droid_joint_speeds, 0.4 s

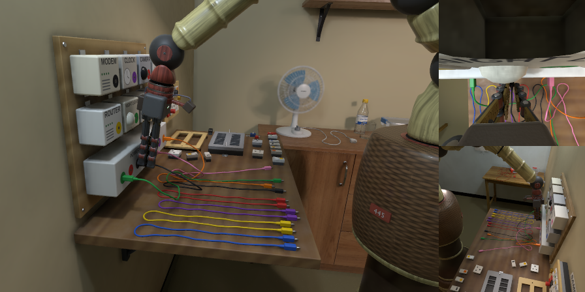R joints 22 42 21 66 -2 40 7, 745 -289 125, 17 -9 -98, -46 -89 0, 11. Torso joints 316. Base. Camera 860 451 405, -38 -87 -31, -92 38 4

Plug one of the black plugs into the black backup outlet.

[-0.01, 0.03, -0.01, -0.03, -0.01, 0.04, 0.01, 1.00, 0.000, -0.001, 0.000, 0.000]
